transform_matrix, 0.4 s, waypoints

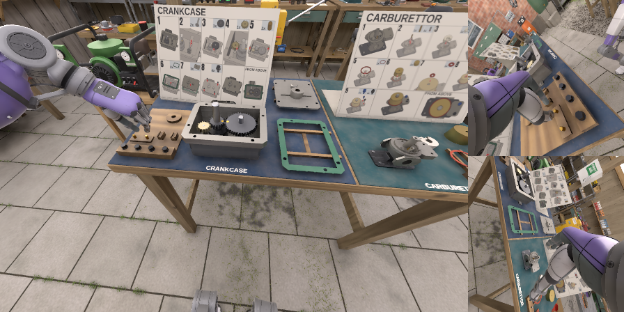R 348 -386 242, 27 -32 -91, 76 65 0, 96, tips 15 -12 123, 21 106 124, 4 106 125, -13 107 122. L 494 317 54, 21 -1 -98, -4 100 -2, 7, tips 15 -30 124, 16 -61 125, 6 -44 73, -10 -40 65. Base. Camera 186 10 352, 63 8 -77, 13 -99 0
right matrix: -0.584 0.764 0.274 0.348 0.693 0.645 -0.322 -0.386 -0.423 0.001 -0.906 0.242; gripper: 0.096; thumb: 0.015 -0.012 0.123; index: 0.021 0.106 0.124; middle: 0.004 0.106 0.125; ring: -0.013 0.107 0.122
left matrix: -0.978 -0.044 0.206 0.494 -0.047 0.999 -0.013 0.317 -0.205 -0.022 -0.978 0.054; gripper: 0.007; thumb: 0.015 -0.030 0.124; index: 0.016 -0.061 0.125; middle: 0.006 -0.044 0.073; ring: -0.010 -0.040 0.065
base: 0.000 0.000 0.000

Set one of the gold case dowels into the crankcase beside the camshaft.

left matrix: -0.978 -0.044 0.205 0.496 -0.046 0.999 -0.006 0.318 -0.204 -0.015 -0.979 0.027; gripper: 0.008; thumb: 0.015 -0.030 0.125; index: 0.016 -0.064 0.125; middle: 0.006 -0.043 0.073; ring: -0.011 -0.040 0.066
